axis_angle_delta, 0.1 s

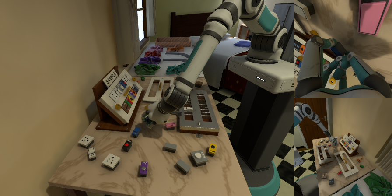R 687 98 815, 33 -52 -79, 85 53 0, 34, tips 0 -39 146, -20 7 91, 8 13 147, -12 16 149, 14 4 117. Base. Camera 779 684 1294, -13 -85 -51, -98 17 -5

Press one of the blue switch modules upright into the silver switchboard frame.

position: 0.0 -0.1 -0.7; rotation: -0.78 -0.62 -0.06 0.9; gripper: 1.9; thumb: 0.0 0.6 -0.2; index: 0.0 -0.1 0.2; middle: -0.1 -0.4 -0.2; ring: 0.1 -0.3 -0.1; little: 0.2 0.1 -0.3
base: 0.0 0.0 0.0
